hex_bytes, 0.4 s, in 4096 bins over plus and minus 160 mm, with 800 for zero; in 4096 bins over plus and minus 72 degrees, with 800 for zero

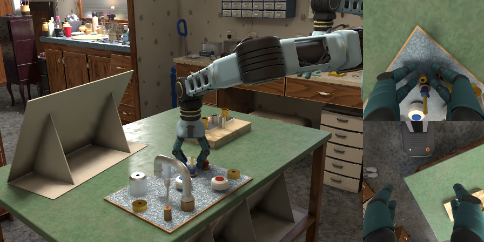R 447 271 1273, 0 100 0, -90 0 -43, 112, tips 19 -66 131, 19 66 131, -19 66 131, -19 -66 131. L 16 483 1059, 0 100 -1, 100 0 -6, 26, tips 19 22 131, 19 -21 131, -19 -21 131, -19 21 131. Base. Camera 1356, -1 32 95, 100 3 0

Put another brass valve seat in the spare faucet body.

8008008008008008000008008008008008008008008008008008008008007F7852800800800E0B8007A280180085C7FF8008418048007A3801800800800
